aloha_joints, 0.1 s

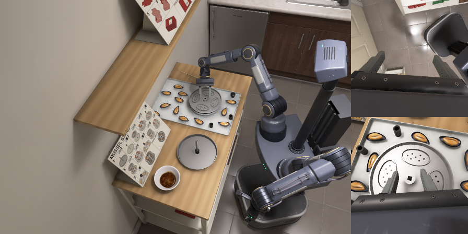R joints 67 35 30 75 3 80 -121, 410 -464 91, 14 63 -76, 98 -21 0, 49. L joints -6 3 -21 106 -16 65 -54, 377 343 181, 6 -6 -100, -70 -71 0, 110. Torso joints 513. Base. Camera 664 682 1503, -2 -59 -81, -98 16 -10
[-0.107, 0.045, -0.372, 1.845, -0.271, 1.127, -0.950, 1.00, 1.166, 0.611, 0.524, 1.308, 0.057, 1.403, -2.107, 0.44, 0.513, 0.000, 0.000, 0.000]

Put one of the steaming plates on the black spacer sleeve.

[-0.107, 0.044, -0.372, 1.845, -0.271, 1.127, -0.950, 1.00, 1.170, 0.638, 0.515, 1.320, 0.048, 1.368, -2.124, 0.44, 0.513, 0.000, 0.000, 0.000]
